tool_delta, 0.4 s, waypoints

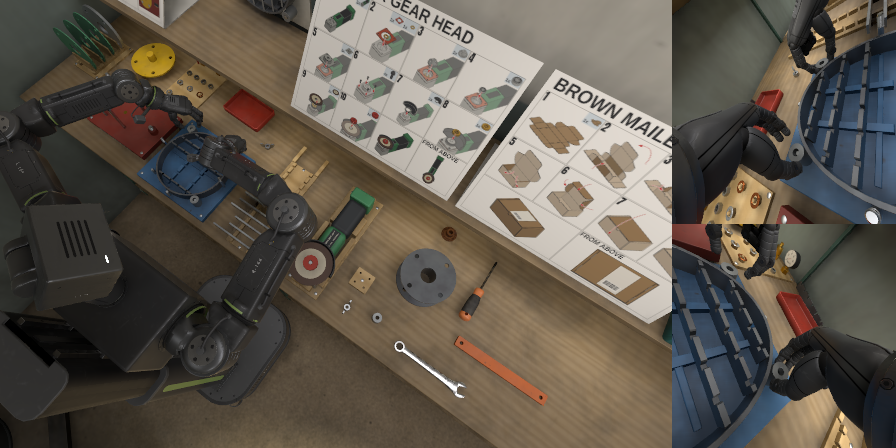R -296 968 571, 0 100 -1, 9 1 100, 17, tips 12 23 104, 20 54 105, 4 52 105, -8 36 47, -18 35 42. L -440 948 673, 2 100 -2, -98 1 -21, 38, tips 12 -14 105, 20 -65 105, 5 -65 105, -8 -34 55, -18 -33 50. Base. Camera 1013, 2 94 34, 100 -2 0

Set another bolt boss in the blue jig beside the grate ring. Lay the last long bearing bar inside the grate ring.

R500500500501499500505t500497500i500503500m500502500r500500500l500500500 L452438490508497483476t501487499i500510500m500511499r500500500l500500499 B500500500
